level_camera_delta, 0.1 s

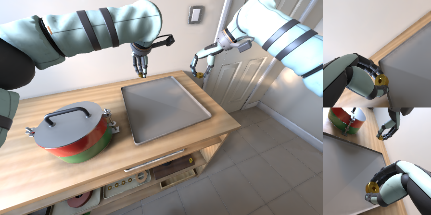R 147 214 411, -1 100 0, -92 -1 38, 21, tips 13 21 104, 20 55 106, 5 55 105. L -85 213 425, -1 100 -1, 58 0 -81, 21, tips 13 -22 104, 20 -55 105, 5 -55 105. Base. Head 4 29. Camera 412, -2 69 72, 100 2 0

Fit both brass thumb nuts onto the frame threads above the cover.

R494496496501500499485t502520494i498488497m500491497 L494497497500500499485t502479494i499510497m500510496 B475520547 E500501
